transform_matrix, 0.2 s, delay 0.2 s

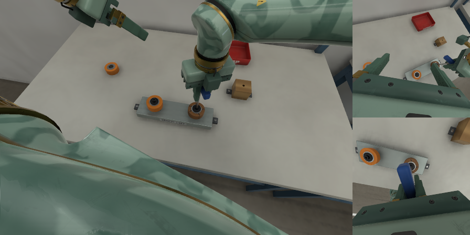R 388 91 994, 0 0 -100, 68 -73 0, 18. L 399 314 1129, 60 -23 -77, -31 -95 4, 110. Base. Camera 125 31 1348, 41 22 -88, 47 -88 0
right matrix: 0.732 0.681 -0.001 0.388 0.681 -0.732 -0.001 0.091 -0.001 0.000 -1.000 0.994; gripper: 0.018
left matrix: 0.738 -0.307 0.601 0.399 -0.210 -0.951 -0.228 0.314 0.641 0.042 -0.766 1.129; gripper: 0.110
base: 0.000 0.000 0.000

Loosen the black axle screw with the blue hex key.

right matrix: 0.799 0.602 0.000 0.387 0.602 -0.799 -0.002 0.092 -0.001 0.001 -1.000 1.003; gripper: 0.000
left matrix: 0.737 -0.307 0.602 0.399 -0.210 -0.951 -0.227 0.314 0.642 0.041 -0.766 1.129
